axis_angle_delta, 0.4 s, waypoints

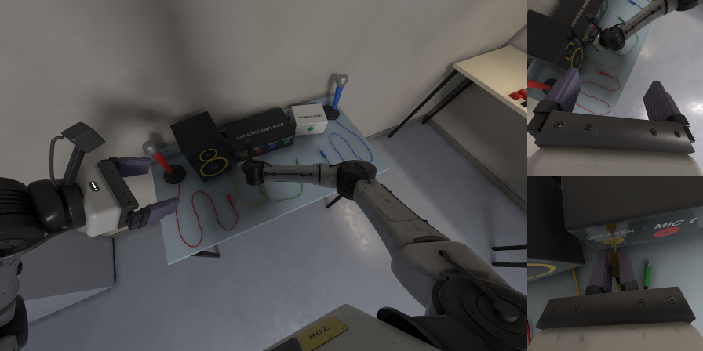R 618 -114 60, 74 -2 -67, -3 -100 0, 14. L 409 110 440, 27 -69 -67, -95 -31 -6, 94. Camera 214 -25 742, 40 -17 -90, -39 -92 0

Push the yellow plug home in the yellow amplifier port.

right position: 2.7 -0.2 0.3; rotation: 0.03 -0.99 -0.12 1.8; gripper: 0.0
left position: -0.1 0.0 0.0
